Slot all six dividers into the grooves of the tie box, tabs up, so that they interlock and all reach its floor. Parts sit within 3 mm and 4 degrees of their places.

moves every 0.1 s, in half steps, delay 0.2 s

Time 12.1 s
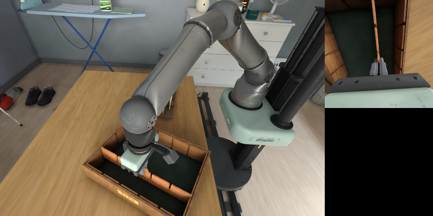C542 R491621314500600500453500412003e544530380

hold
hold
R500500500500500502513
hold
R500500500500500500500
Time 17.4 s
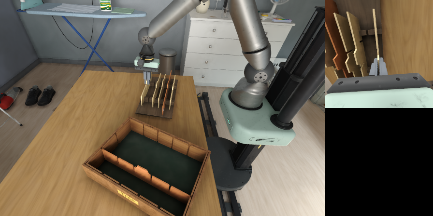C542 R489621435500600500401500517003e561508428

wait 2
R500484500
R500466500
R500442500
R500426500500500498500
R500418498
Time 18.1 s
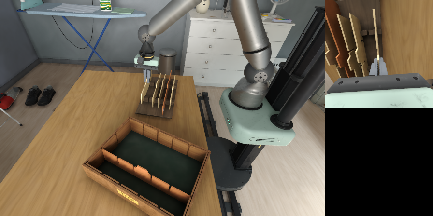C542 R489616435500600500401500517003e564506427

R500426496500504500500
R500452490500514500500
R499476482500524500500
R495490472500530500500
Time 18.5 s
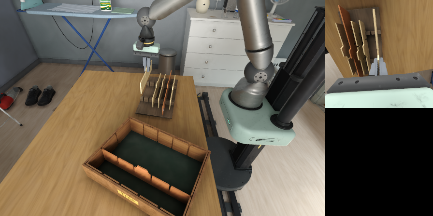C542 R489599434500600500402500520003e570502425

R495496466500534500500
R495500462500536498500
R495502460500538500500
R493500462500538500500
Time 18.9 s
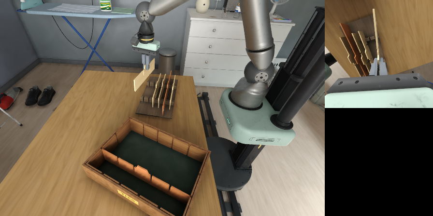C542 R488598428500600500409500542003e570502422

R495500462500536500500
R495500462500536500500
R495500460500536500500
R493500462500536500500
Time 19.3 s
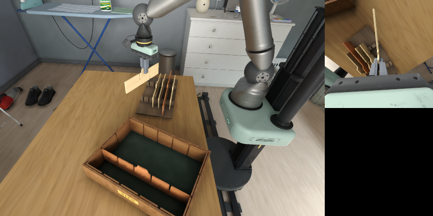C542 R487598420500600500423500564003e569502419

R495500462500536500500
R495500462498538500500
R495500460498538500500
R495500462500536500500
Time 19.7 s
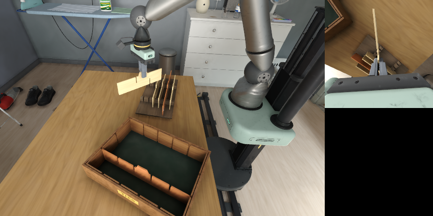C542 R485598411500600500447500585003e568503414

R495500462500536500500
R495500462500536500500
R495500462500536500500
R495500460500536500500
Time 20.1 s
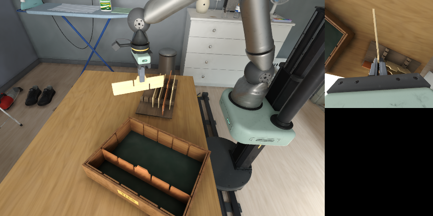C542 R484598402500600500473500596003e567504410

R495500460500538500500
R495500462500538500500
R495500462500536500500
R495500460500536500500
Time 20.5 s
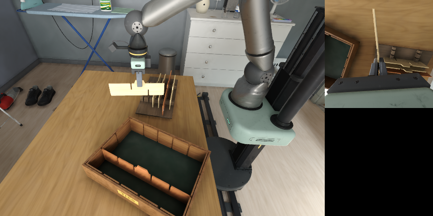C542 R483598393500600500502500600003e565505406

R495498462500536500500
R495500462500536500500
R495500462500536500500
R493500460500538500500
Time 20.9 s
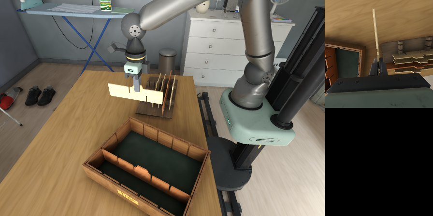C542 R482598385500600500529500596003e564506401

R495500462500538502500
R495500462500536502500
R495500462500536500500
R495502460500536500500
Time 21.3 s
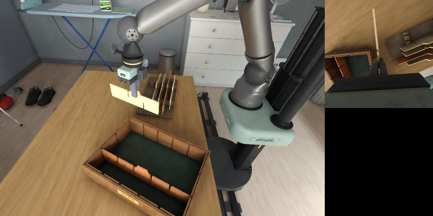C542 R481598376500600500555500583003e563508396

R495500460500536500500
R495498462500536500500
R493500462500536500500
R495500462500538500500
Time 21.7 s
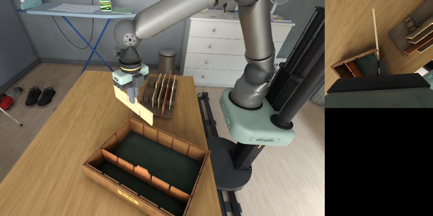C542 R479598368500600500576500565003e561510391

R495500462500538500500
R495500460500536500500
R495500462500536502500
R495500462500536502500
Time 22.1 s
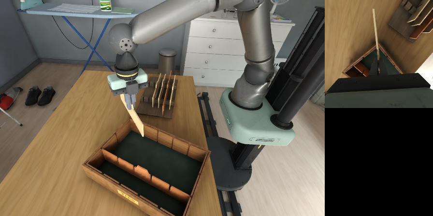C542 R478598359500600500592500540003e560513386

R495498462498536500500
R495500462498536500500
R495502460500538500500
R495500460500538500500
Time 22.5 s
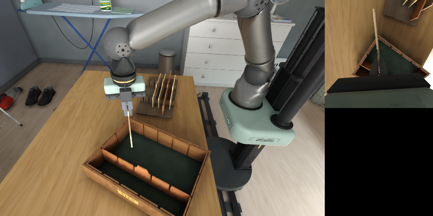C542 R477598351500600500599500513003e559516380

R495500460500536500500
R493498462500536500500
R495502462500536500500
R495506464500536500500
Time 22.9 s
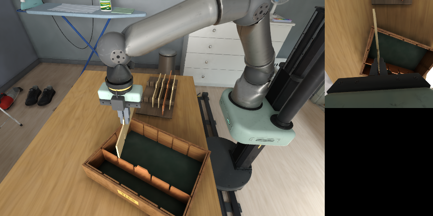C542 R476598342500600500599500485003e557520374

R495506466500536500500
R497508474500528500500
R499510484500520502500
R498510494
